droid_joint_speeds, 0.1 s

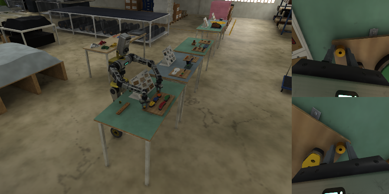R joints 77 38 -96 58 -91 72 -118, 556 -317 38, 1 0 -100, -67 -74 -1, 35. L joints 79 14 -102 57 -91 73 117, 545 102 36, -1 1 -100, 95 -30 -1, 35. Torso joints 487. Base. Camera 1368 -1855 1313, -39 74 -54, 88 47 1

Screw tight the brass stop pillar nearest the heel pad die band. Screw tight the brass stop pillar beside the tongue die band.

[-0.02, -0.02, 0.03, -0.04, -0.02, 0.01, -2.24, 0.68, -0.02, -0.04, 0.03, -0.07, -0.02, 0.05, 2.19, 0.68, -0.001, 0.000, 0.000, 0.00]
